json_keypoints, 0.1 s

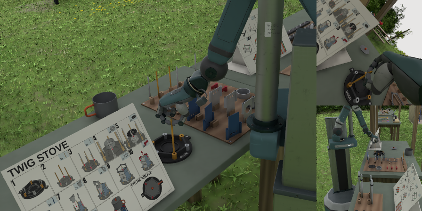R 20 463 123, -1 10 -99, -5 99 10, 0, tips 18 36 106, 20 53 107, 6 44 66. Base. Camera -865 66 737, 78 38 -49, 39 -92 -10
{"arm": {"points": [21.3, 450.4, 242.1, 20.4, 452.8, 121.7, 19.5, 472.7, 123.8], "thumb": [17.8, 36.3, 106.0], "index": [19.7, 52.9, 107.4], "middle": [6.5, 43.7, 66.1]}, "base": [0.0, 0.0, 0.000]}

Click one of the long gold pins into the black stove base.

{"arm": {"points": [21.4, 450.1, 236.2, 20.4, 452.7, 115.8, 19.5, 472.5, 117.9], "thumb": [18.3, 39.0, 104.9], "index": [19.4, 50.8, 106.1], "middle": [6.4, 43.7, 66.5]}, "base": [0.1, 0.0, 0.000]}
